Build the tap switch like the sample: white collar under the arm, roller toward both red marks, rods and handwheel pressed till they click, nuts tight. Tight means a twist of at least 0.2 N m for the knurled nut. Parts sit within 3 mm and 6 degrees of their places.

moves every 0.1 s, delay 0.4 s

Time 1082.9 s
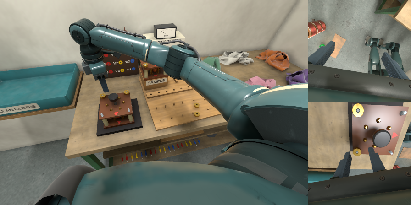C548 R449589352500600500550500413040e521549336 L383552250500600501586500550110e386504174 E470548

R549510495499480500500
R548511495500480499500
R545511494500480499500
R544512495500480499500
R542513496499481500500
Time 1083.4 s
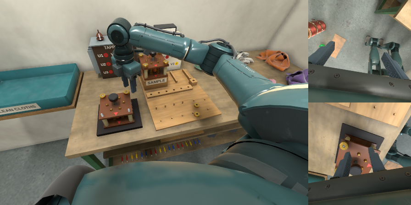C548 R477590350499600500574500433040e550550340 L383552250500600501586500550110e386504174 E470548

R543514496499481500500
R543516495500480500500
R543517495500480500500
R544518495500480499500
R545520496500480499500
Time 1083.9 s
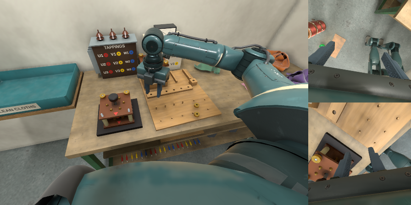C548 R501596347500600500593500463040e574552335 L383552250500600501586500550110e386504174 E470548

R547522495500481500500
R549523495500482500500
R550523495500483500500
R547522495500485500500
R537517496500489500500
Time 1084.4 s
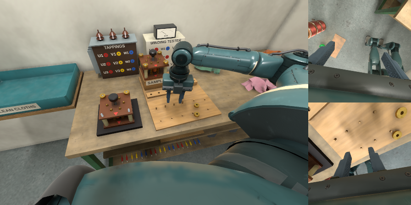C548 R524605345500600499600500499040e596549323 L383552250500600501586500550110e386504174 E470548

R524511498500494499500
R512505499500497499500
hold
hold
hold
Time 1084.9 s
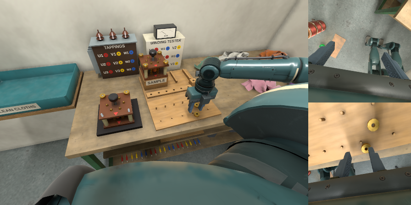C548 R548616343499600499597501526040e611540308 L383552250500600501586500550110e386504174 E470548

hold
R500506501
R499511501
R499514500
R500513500
R500510500
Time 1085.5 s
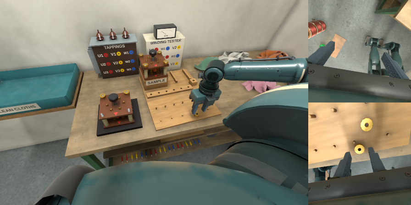C548 R551617342500600499596500529040e612539306 L383552250500600501586500550110e386504174 E470548

R500506500
hold
hold
R500500500500500500460
hold
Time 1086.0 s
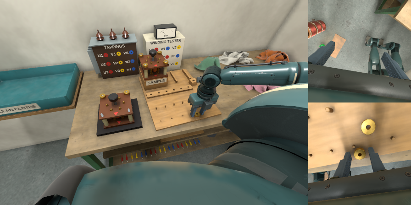C548 R550624342500600499596500529040e611541308 L383552250499600501586500550110e386504174 E470548

hold
hold
hold
hold
hold
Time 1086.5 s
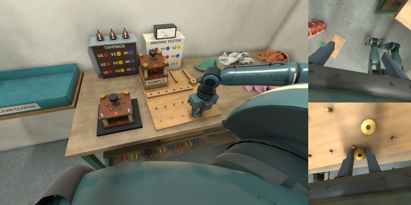C548 R551624342500600499596500529026e611541308 L383552250499600501586500550110e386504174 E470548

hold
R498492500
R494484499
R480479497
R465478495
R454479494500501500500
R450479493
R449479492e467518531
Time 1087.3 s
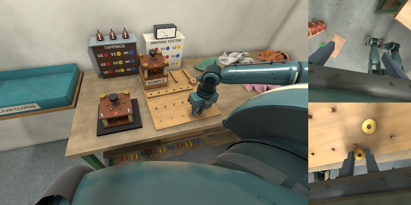C548 R550621342500600499596500529025e611540308 L383552250499600501586500550110e386504174 E470548

R448479492499501501500e461514532
R447481492
R448483492500501500500
R448485492
R446486492500501500500
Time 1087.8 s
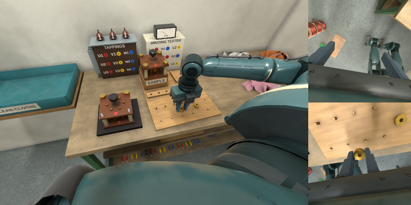C548 R527610339500600499596500528025e599549320 L383552250499600501586500550110e386504174 E470548

R445488492
R445490492500501501500
R445493492e446499511
R445494492e446497507
R445496492500501500500
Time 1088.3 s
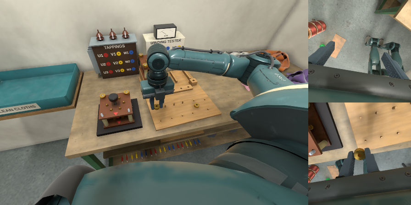C548 R499601335501600499597500526025e574555335 L383552250499600501586500550110e386504174 E470548

R445497492
R446498492
R449498493501501501500
R461499495
R474500497
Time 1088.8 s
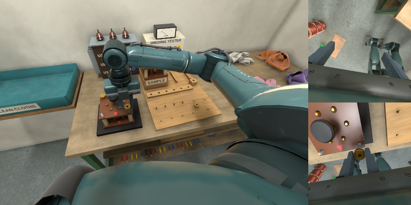C548 R471597330501600499597500525025e544556339 L383552250499600501586500550110e386504174 E470548

R488500499
hold
hold
hold
R500500500
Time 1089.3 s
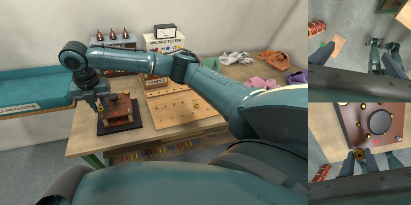C548 R448596327501600499597500523025e521554335 L383552250499600501586500550110e386504174 E470548

R500503500
R500508500
R500511500
R500511500
R500510500
